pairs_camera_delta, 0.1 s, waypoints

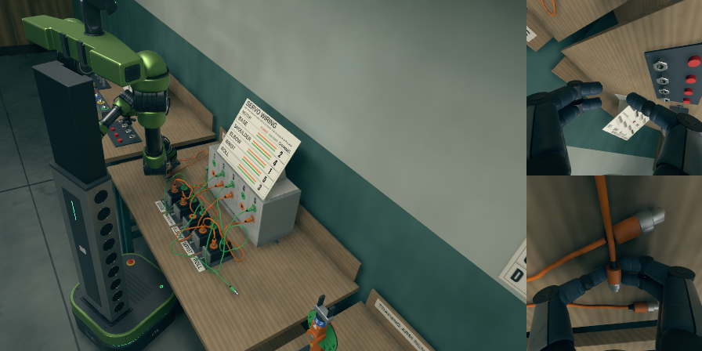R -537 -26 2234, -20 74 64, -83 22 -51, 14, tips 0 -16 130, 12 15 131, -12 15 132. L -690 -310 2205, 23 27 94, -97 18 18, 30, tips 0 24 129, 12 -23 131, -12 -23 131. Base. Camera 1359, 11 -80 -59

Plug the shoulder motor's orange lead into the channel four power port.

R: position x=-1 y=+2 z=+0 rotation rx=-0.2 ry=-0.2 rz=+0.1 grip=-14 thumb thumb_x=+0 thumb_y=+16 thumb_z=-11 index index_x=+0 index_y=-12 index_z=-7 middle middle_x=+0 middle_y=-12 middle_z=-8 | L: position x=+0 y=+0 z=+0 grip=+1 thumb thumb_x=+0 thumb_y=+0 thumb_z=+0 index index_x=+0 index_y=+0 index_z=+0 middle middle_x=+0 middle_y=+0 middle_z=+0 | base forward=+0 left=+0 turn_left=+0.0
